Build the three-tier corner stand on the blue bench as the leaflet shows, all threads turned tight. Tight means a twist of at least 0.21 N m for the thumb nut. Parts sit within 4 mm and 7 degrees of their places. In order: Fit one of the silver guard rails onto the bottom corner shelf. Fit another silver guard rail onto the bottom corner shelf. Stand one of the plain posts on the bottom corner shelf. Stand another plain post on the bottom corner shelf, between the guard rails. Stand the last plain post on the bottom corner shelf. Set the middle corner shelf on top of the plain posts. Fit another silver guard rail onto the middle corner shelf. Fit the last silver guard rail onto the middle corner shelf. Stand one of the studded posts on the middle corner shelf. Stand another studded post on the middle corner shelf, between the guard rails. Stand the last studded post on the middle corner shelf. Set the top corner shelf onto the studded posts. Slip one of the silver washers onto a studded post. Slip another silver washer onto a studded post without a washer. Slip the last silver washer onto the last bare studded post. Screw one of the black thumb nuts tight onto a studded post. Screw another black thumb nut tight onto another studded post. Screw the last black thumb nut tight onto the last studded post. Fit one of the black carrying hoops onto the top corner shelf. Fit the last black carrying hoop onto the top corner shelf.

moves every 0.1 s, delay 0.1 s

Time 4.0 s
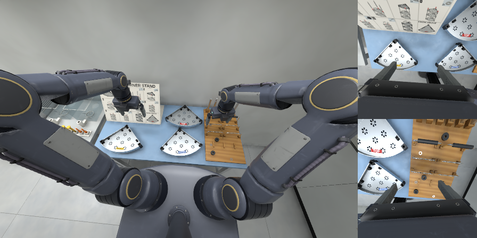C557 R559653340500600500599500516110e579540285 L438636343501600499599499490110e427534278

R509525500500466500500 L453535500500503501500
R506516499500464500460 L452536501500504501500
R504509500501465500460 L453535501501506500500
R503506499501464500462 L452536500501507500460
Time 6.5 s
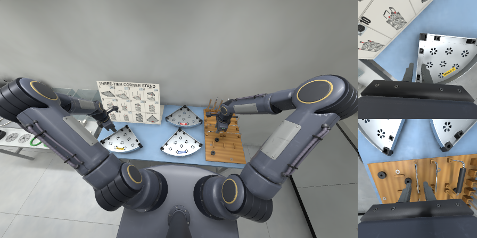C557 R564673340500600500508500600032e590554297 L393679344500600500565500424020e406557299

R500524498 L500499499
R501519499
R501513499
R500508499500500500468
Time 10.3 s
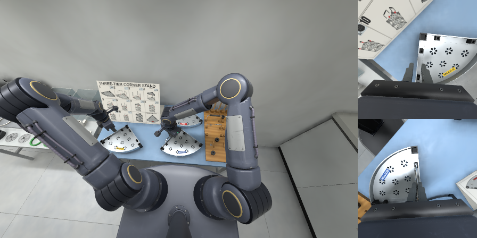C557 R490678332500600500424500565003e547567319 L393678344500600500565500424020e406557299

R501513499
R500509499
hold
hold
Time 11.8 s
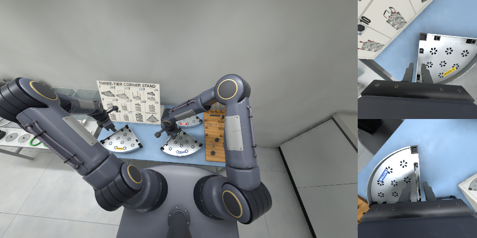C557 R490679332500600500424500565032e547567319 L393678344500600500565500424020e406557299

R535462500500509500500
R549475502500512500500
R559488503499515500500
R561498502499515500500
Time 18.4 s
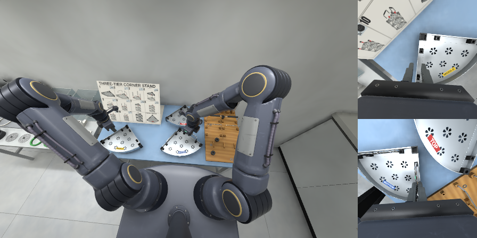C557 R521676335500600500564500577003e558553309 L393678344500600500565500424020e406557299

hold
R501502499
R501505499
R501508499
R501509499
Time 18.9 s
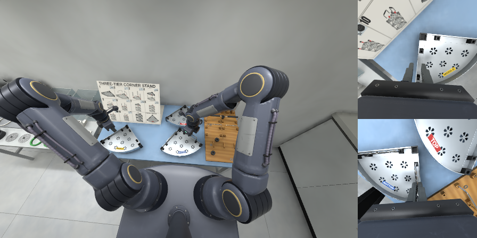C557 R521678335500600500564500577003e557554309 L393679344500600500565500424020e406557299

R501512499
R501513499
R501509499
hold
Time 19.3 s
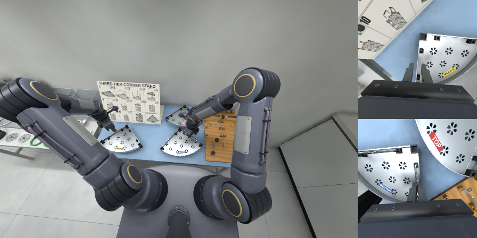C557 R521683335500600500564500577003e555557312 L393679344500600500565500424020e406557299

hold
R500500499500500501529
hold
hold
hold
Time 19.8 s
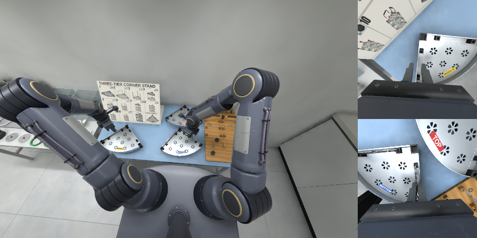C557 R521683335500600499564500577003e555557312 L393679344500600500565500424020e406557299

hold
hold
R501497499
R501483500
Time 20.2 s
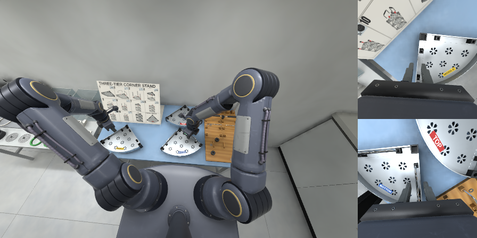C557 R521683335500600500564501577032e555557312 L393679344500600500565500424020e406557299

R502467501501501500500
R507455508502505501500
R513451517503510503500
R522457530505516505500
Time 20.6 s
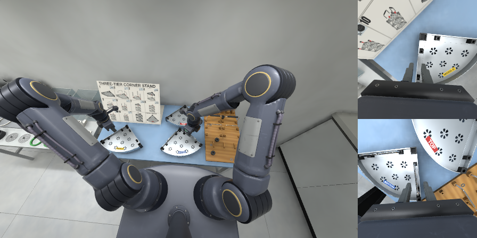C557 R522672336499600501566500575032e560551306 L393679344500600500565500424020e406557299

R527468538507521506496
R532477545509524507500
R535482548510526506500
R536485548511526505500
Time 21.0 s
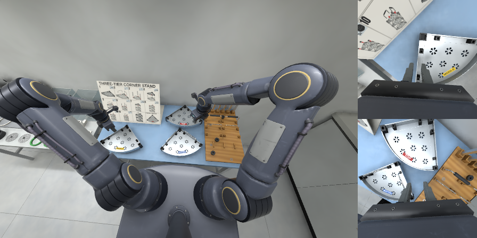C557 R533657352493599512585500553028e571546298 L393679344500600500565500424020e406557299

R536485549512526504500
R536486548512525503500
R537488548512525502500
R533491543511522501500e495507510
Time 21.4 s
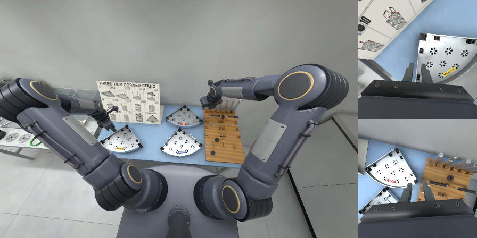C557 R547651372494595530598500518028e573546297 L393678344500600500565500424020e406557299

R525496535509517500500
R515505523505510500500
R507511513502505500500
R503509505
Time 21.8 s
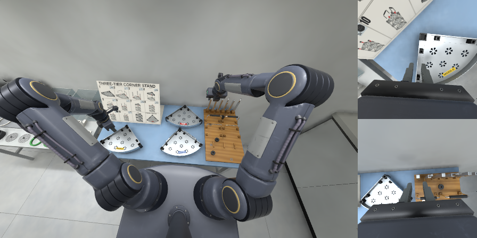C557 R558650387503591542600500493028e571549302 L393678344500600500565500424020e406557299

R501503501
hold
hold
R501513505
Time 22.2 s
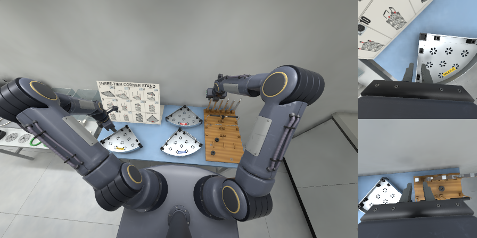C557 R559652389503591542600500491028e570550304 L393678344500600500565500424020e406557299

R501525511
R502530512
R502524510
R502517507
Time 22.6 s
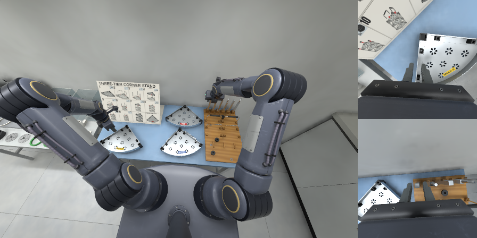C557 R559662393503591542600500491028e569556309 L393678344500600500565500424020e406557299

R501509504501500500472
R500504501
hold
hold
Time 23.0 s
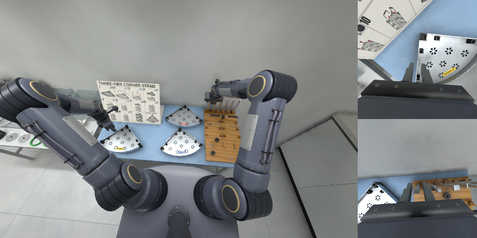C557 R559666395504591542600500491028e568560313 L393678344500600500565500424020e406557299

hold
hold
hold
hold
R501496499
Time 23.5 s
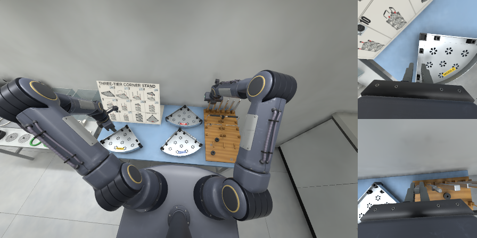C557 R559666395504591542600500491011e568560313 L393678344500600500565500424020e406557299

R501483499
R501469499
R499464498500499500500
R497467496
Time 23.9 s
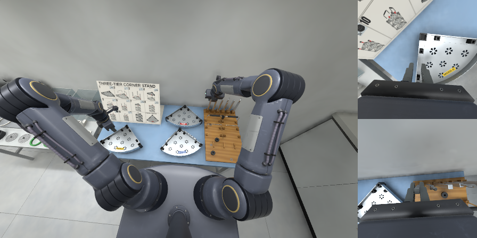C557 R559658395504591542600500491011e569557310 L393678344500600500565500424020e406557299

R486476486500496500500
R474484475500491500500
R464489465500488500500
R458491460500487500500
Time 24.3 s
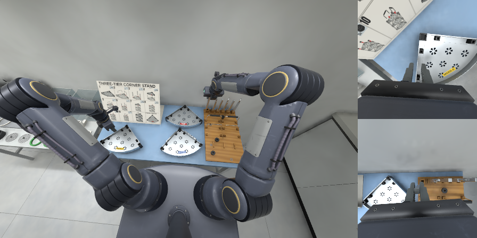C557 R552649388500590543600500500011e569550303 L393678344500600500565500424020e406557299

R455493458500486500500
R455494458500485500500
R456495458499485500500
R456495458499486500500
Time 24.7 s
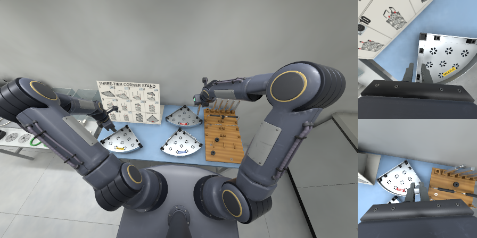C557 R533646371492590542598500521011e565542294 L393678344500600500565500424020e406557299

R456494458500486500500
R455494457500486501500
R456494458500486501500
R456495458500485500500
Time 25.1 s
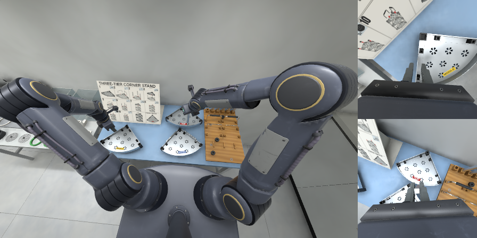C557 R514644354483590539592500540011e561537287 L393678344500600500565500424020e406557299

R455494457500485500500
R456494457499485500500
R457495457499486500500e489497495
R457497457500486500500e486498497
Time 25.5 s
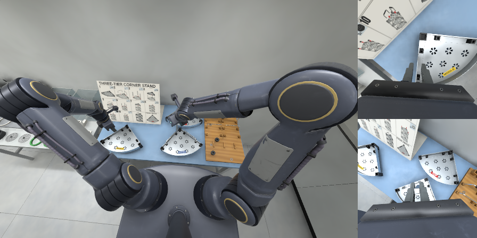C557 R495641337475591534581500559011e555535282 L393678344500600500565500424020e406557299

R457503458500486501500e478500498
R459511461500487501500e471502500
R468524468500489500500e463506503
R481533480500493500500e459509502
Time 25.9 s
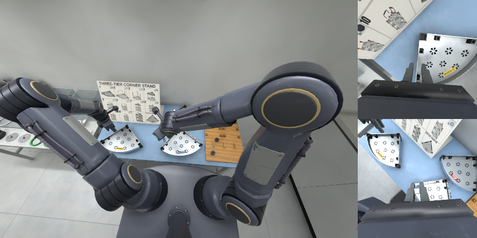C557 R477645320469590529568500573011e546534281 L393679344500600500565500424020e406557299

R491534489
R498526496
R501514499
hold
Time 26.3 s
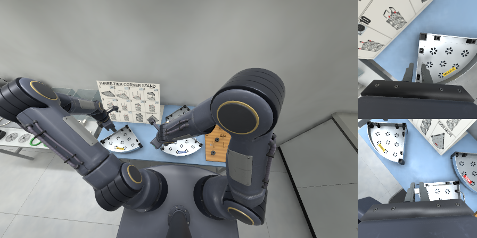C557 R473657316468591528565500576011e530538281 L393678344500600500565500424020e406557299

hold
hold
hold
R501502498500499500500
R501506498
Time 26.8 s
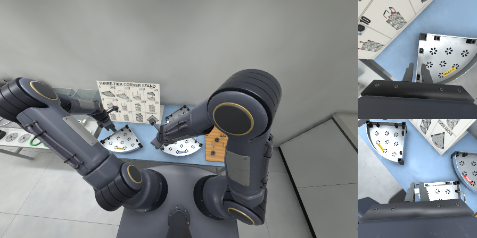C557 R473658316468591528565500576011e529538280 L393678344500600500565500424020e406557299

R501509498
R501510499
R501512499
R501513499
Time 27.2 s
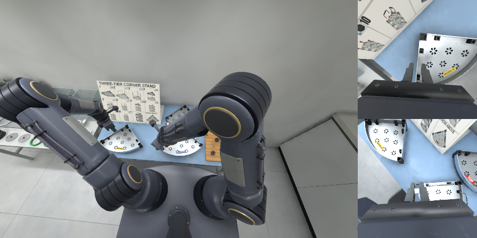C557 R473661316468591527564500577011e525539280 L393678344500600500565500424020e406557299

R501509499
hold
hold
hold
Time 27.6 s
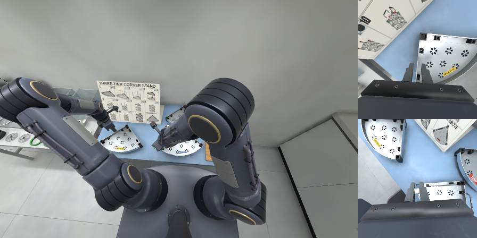C557 R473665316468591527564500577011e519541279 L393678344500600500565500424020e406557299

R501499499500500500517
hold
hold
hold
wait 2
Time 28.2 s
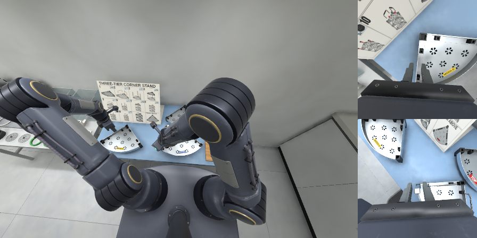C557 R473665316468591527564500577028e520541279 L393678344500600500565500424020e406557299

R504491496
R510476491
R518461490500501500500
R526452492500502500500
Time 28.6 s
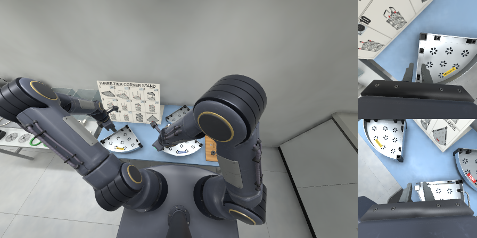C557 R475660315468591527564500577028e526538278 L393678344500600500565500424020e407557299

R535455501500506500500
R545467514500509500500
R551481526500512500500
R553491535500514500500
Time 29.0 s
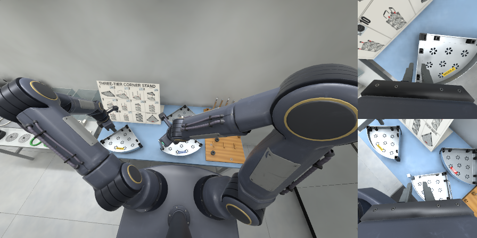C557 R489643316470591530570500572028e553532275 L393678344500600500565500424020e406557299

R552497538500515500500
R552499539500515500500
R553500539500515500500
R553500539500515500500
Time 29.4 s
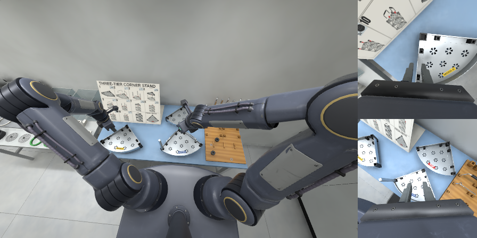C557 R510641331476591535583500556028e566532273 L393678344500600500565500424020e406557299

R553500539500515499500
R552499539501515499500
R551499538501515500500
R553500539500515500500
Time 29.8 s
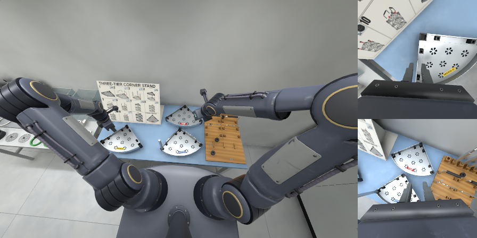C557 R532641348485591539593500536028e572534276 L393678344500600500565500424020e406557299

R553500539500515500500
R553500539501515500500
R551500537501514499500
R552502538500514499500
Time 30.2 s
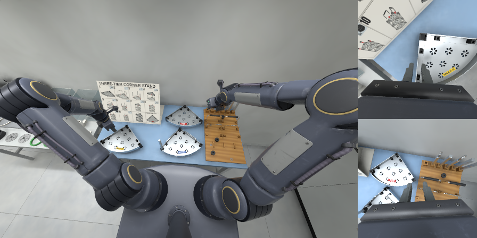C557 R554641364493591542599501515028e577538282 L393678344500600500565500424020e406557299

R548507538500514500500
R544514538501513500500
R532520533501509500500
R517523522
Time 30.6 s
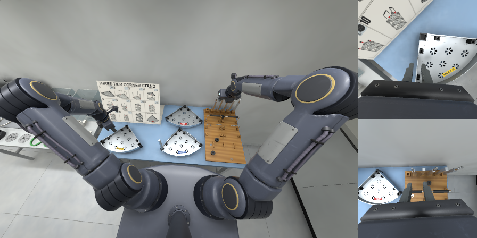C557 R575645381502591542600500495028e580545293 L393678344500600500565500424020e406557299

R505519512501501500500
R501509504
hold
hold
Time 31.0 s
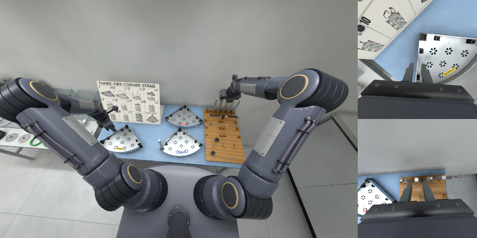C557 R579652387503591542600500492028e580551300 L393678344500600500565500424020e406557299

hold
hold
R500512505
R501525511
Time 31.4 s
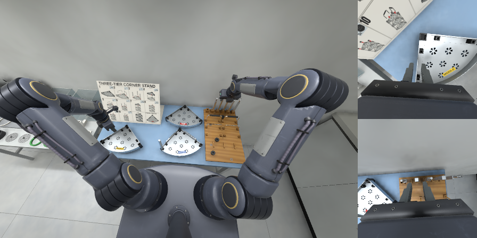C557 R579652388503590543600500492028e580551300 L393678344500600500565500424020e406557299

R501530513
R501524511
R501516506
R501510504500501500472
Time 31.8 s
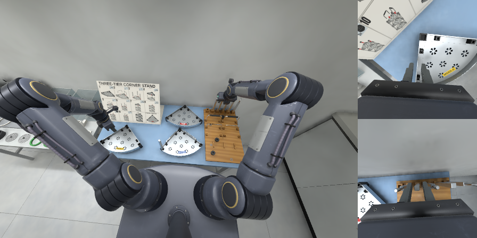C557 R579664393503591542600500492028e580558308 L393678344500600500565500424020e406557299

hold
R500500500
hold
hold
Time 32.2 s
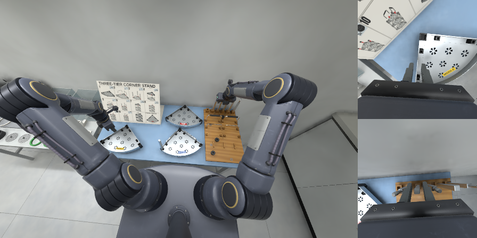C557 R579666394504591542600500491024e579561310 L393678344500600500565500424020e406557299

hold
hold
hold
R501497499
R501483499
